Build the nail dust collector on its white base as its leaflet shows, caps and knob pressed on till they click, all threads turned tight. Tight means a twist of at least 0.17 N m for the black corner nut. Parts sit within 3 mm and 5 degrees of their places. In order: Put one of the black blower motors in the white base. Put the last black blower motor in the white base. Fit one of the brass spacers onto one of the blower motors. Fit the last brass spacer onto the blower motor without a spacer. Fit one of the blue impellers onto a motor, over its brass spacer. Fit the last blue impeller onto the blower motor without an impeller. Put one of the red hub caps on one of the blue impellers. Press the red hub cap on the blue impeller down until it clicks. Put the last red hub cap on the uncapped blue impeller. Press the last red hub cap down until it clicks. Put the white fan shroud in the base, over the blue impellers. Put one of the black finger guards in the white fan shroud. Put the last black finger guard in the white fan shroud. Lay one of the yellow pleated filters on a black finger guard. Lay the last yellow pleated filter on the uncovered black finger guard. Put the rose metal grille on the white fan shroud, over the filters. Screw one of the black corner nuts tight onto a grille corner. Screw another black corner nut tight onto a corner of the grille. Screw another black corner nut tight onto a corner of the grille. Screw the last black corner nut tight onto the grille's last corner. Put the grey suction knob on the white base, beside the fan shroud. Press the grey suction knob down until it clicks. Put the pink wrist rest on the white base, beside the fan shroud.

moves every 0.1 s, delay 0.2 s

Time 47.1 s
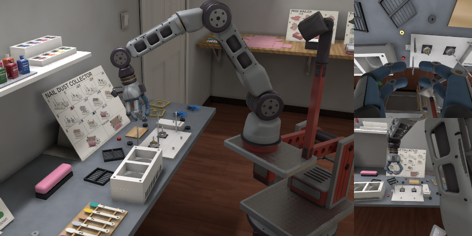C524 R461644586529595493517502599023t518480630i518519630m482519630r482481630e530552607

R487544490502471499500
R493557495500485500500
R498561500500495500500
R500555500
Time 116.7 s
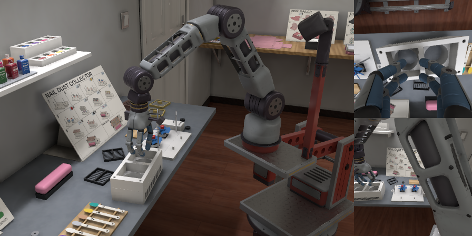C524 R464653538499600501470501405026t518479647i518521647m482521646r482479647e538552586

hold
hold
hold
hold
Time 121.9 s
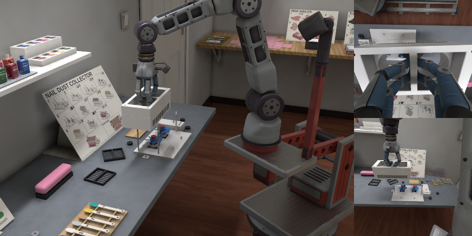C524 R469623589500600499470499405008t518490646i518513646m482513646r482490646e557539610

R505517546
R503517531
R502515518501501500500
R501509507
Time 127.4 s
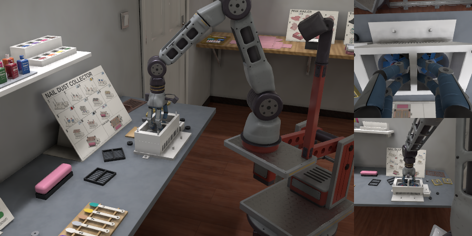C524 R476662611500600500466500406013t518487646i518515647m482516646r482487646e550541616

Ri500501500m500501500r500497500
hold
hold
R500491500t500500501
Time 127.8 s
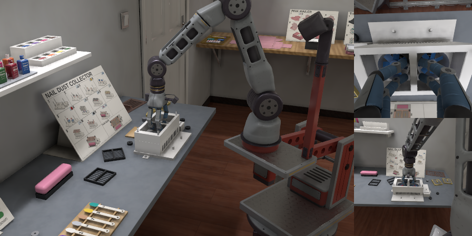C524 R476662611500600500466500406023t518481646i518519647m482520646r482481646e550541616

R499480499
R497465498500501500500
R492455495500504500500
R478454487500513500500m500500501
R462463477500523500500
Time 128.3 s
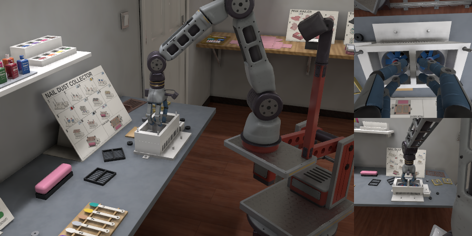C524 R476655610500600500466500406023t518481647i518519647m482519646r482481646e554539616

R450484469500530499500
R445502466500533500500
R445521466500534500500
R447531467500532500500
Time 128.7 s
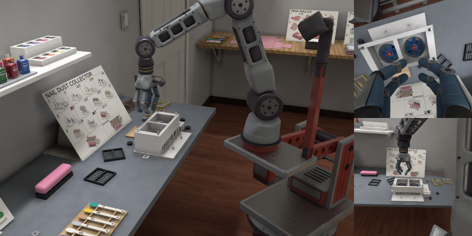C524 R463640603500600500442500418023t518481647i518519647m482520647r482481646e550541614

R452541470500529500500
R457547474500526501500
R468550480499520501500
R478550486499514501500
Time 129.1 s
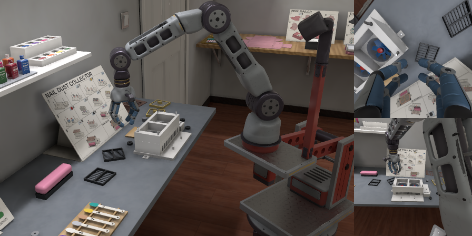C524 R442650590501600501413501451023t518481647i518519647m482520647r482481646e528553606

R489541493500507501500
R496530497500503501500
R499515500
R500506501
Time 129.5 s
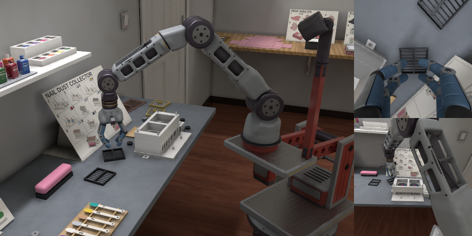C524 R433669583501600500404501471023t518481647i518519647m482520647r482481646e515565602

hold
hold
hold
hold
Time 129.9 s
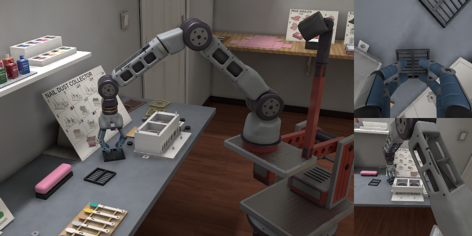C524 R432673583500600500404500471023t518481647i518519647m482520647r482481646e514566602

hold
R500501500
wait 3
R500501500t500502500i500498500m500497500r500501500
R500503500t500504500i500496500m500495500r500504500
R500505500t500508497i500490497m500489496r500510497
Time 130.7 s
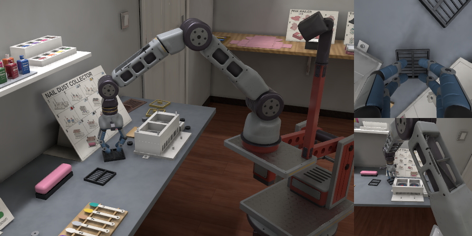C524 R432673583500600500404500471023t518481647i518519647m482520647r482481646e514566602

R500506500t500502500i500499500m500498500r500501500
R500506501i500500501m500499500r500499500
R500506501t500507497i500489496m500489496r500510496
R500506501t500499500i500500501m500502500r500500501
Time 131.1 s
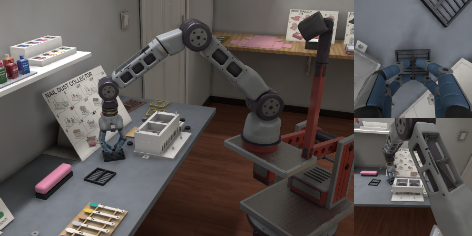C524 R432675583500600500404500471010t518487645i518513645m482512645r482487645e513567601

R500506500t500498501i500503501
R500506500m500507503
R500506500
R500506500
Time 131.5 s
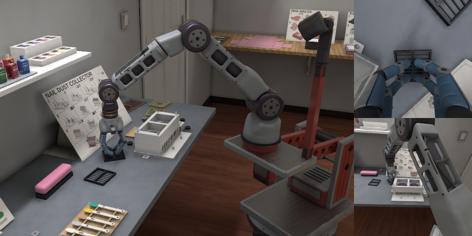C524 R432677584500600500404500471010t518486646i518512646m482512645r482487646e512568601

R500505500
R500503500
R500500500
Rm500501500
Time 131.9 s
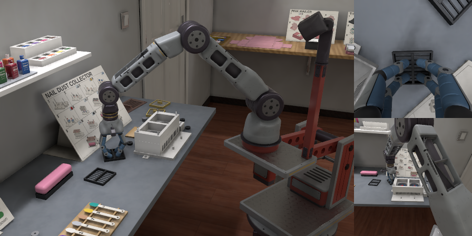C524 R432679584500600500404500471014t518485647i518515647m482515647r482485646e511568601

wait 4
Rt500503500i500498500m500498500r500502500
Rt500505500i500495500m500495500r500505500
Rt500505500
Rt500505500i500495500m500495500r500505500
Rt500505500i500495500m500495500r500505500
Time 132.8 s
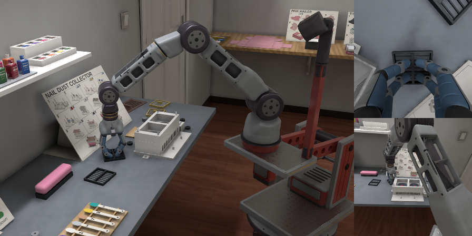C524 R432679584500600500404500471007t518489647i518512647m482512647r482488647e511568601

R500501500t501500500i500499500m500495500r500505500
R500502500t500503498i500495498m500495498r500504498
R500503500t500504497r500504497
Rt500504498
R501502500
R501502500m500497498
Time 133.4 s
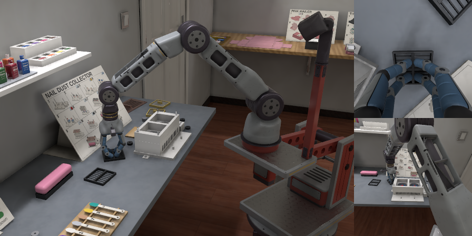C524 R432679584500600500404500471003t518491647i518509647m482509647r482491647e511568601

hold
R500503500
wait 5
R500494500
R501483500
R503466501500498500500
R507454502500496500500
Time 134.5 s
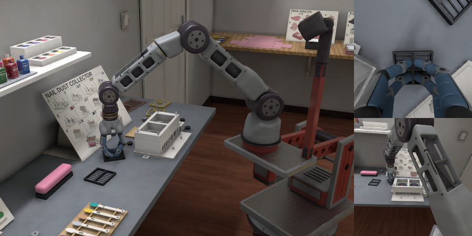C524 R432679584500600500404500471003t518491646i518509647m482509646r482491646e512568601

R513444505500491500500
R521440508500485500500
R529440511500480500500
R535444513500476499500
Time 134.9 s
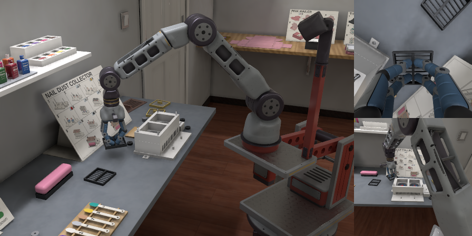C524 R435662585500600500406500466003t518491646i518510647m482509646r482491646e519561603

R542452516500471499500
R549464519500467499500
R554487521500464500500
R554511521500463500500
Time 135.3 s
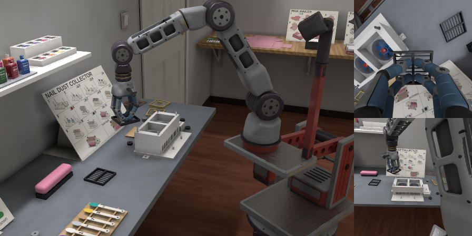C524 R448640590500600499422500437003t518491646i518510647m482509646r482491646e536548608

R543532517501471499500
R528540511501481499500
R513538505500491499500
R506527502500496500500
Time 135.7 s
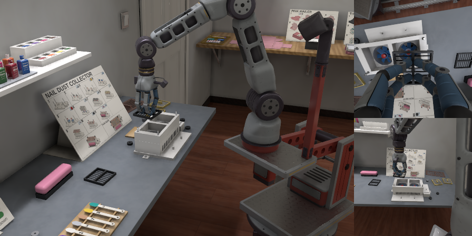C524 R469641598499600500459499409003t518491646i518510647m482509646r482491646e553540613

R501515500i500495498
hold
hold
hold
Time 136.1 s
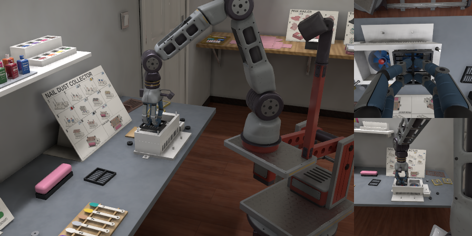C524 R472653599500600500467500406003t518491646i518510647m482509646r482491646e551541612

R499500500502500500500
R499500501505500501500
R499500501506500501500
R499502501
R499503500
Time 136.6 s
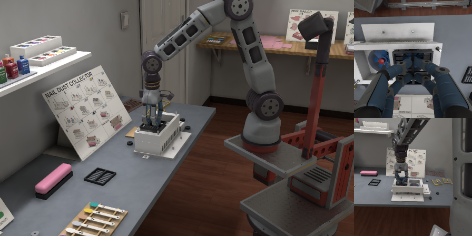C524 R472653599500600503467503406003t518491646i518510647m482509646r482491646e551541612

R500504500
R501502499
R501502497
R501501497
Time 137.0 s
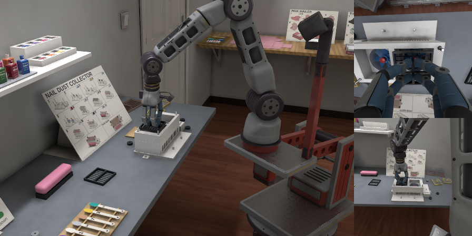C524 R472654599499600506467505406003t518491646i518510647m482509646r482491646e550541611

R500502499498500499500
R500503501497500499500
R499503501497500499500
R500504501497500498500
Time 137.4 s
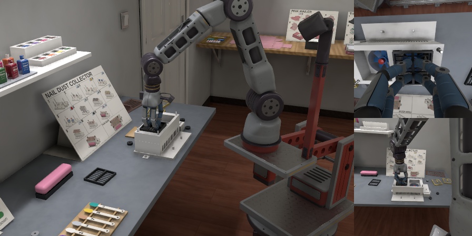C524 R472655598500600505467505406003t518491646i518509647m482509646r482491646e550541611

R499505501496500498500
R499506501496500498500
R500506501
R500506500
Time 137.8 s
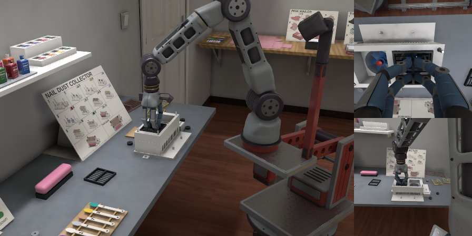C524 R472657599502600501467501406003t518491646i518509647m482509646r482491646e548542612

R500506500
R500506500
R500505500i501494497m501497499r501503499
R500505500
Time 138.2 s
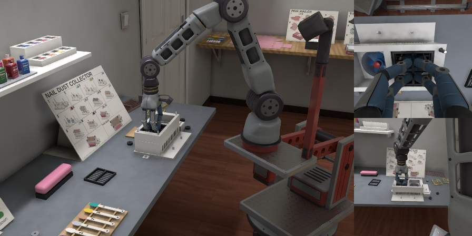C524 R472659599503600499467500405003t518491646i518509647m482509646r482491646e546542612

R500506500
R500506500
R500506500
R500506500
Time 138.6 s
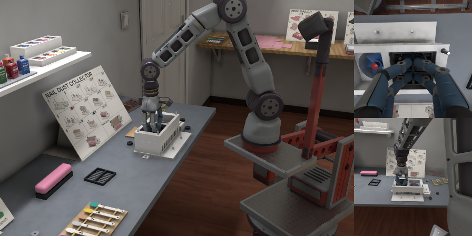C524 R472661599503600499467500405002t518491646i518509646m482510646r482491646e545543612

R500506500
R500504500
hold
R500500500i501495498m501496499r501504499
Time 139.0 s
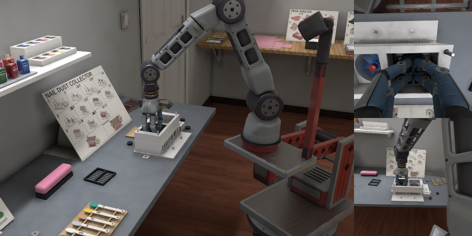C524 R472664599503600499467500405002t518491646i518509646m482510646r482491646e544544611

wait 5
Rt500502499i501497499m501498499r501502499
Rt500501500i500499500m500499500r500501500
Rt500499500i500501500m500501500r500499500
hold
Rt500499500i500501500m500501500r500499500
Rt500499500i500501500m500502500r500498500
Rt500498500i500502500m500503500r500497500
hold
Ri500501500
Rm500502500r500498500
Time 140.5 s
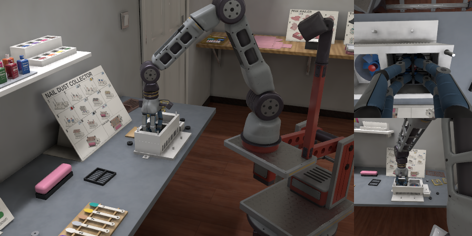C524 R472664599503600499467500405007t518488647i518511646m482512646r482488646e544544611

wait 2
R500492500t500498500i500502500m500503501r500498501
R499483499r500497501
R495471495500496500500t500498500r500498501
R490466487500490500500i500501500m500500499
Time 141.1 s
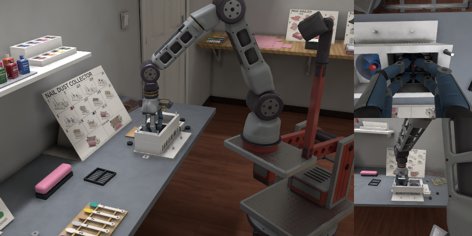C524 R472662599503600499467500405010t518487647i518513646m482515646r482486646e544543611

R479469474500480501500i500501500m500499500
R469479461500471501500
R462493453500465500500
R461501451500463500500
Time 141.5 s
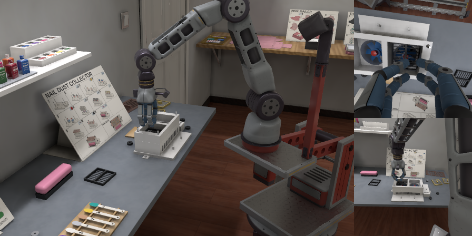C524 R466650592502600499485500401013t518485647i518514646m482515646r482485647e547542610

R461511452500464501500
R462515453499464501500
R462521454499465501500
R463525454499466501500
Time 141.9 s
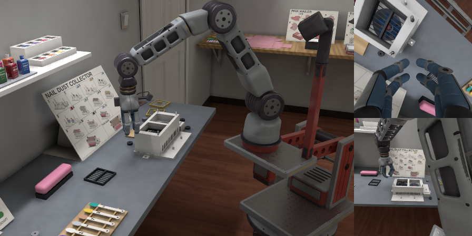C524 R451651573502600501535500406013t518485647i518515646m482515647r482485647e534550601

R465530456499467501500
R467532458499469501500
R471531463499472501500
R475529469499477501500
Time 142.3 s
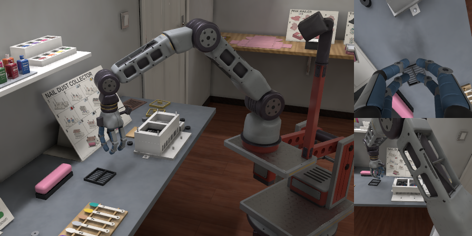C524 R436661555501600501574500433013t518485647i518515646m482515647r482485647e519565590

R483524480499484501500
R490519489499491501500
R496510496
hold
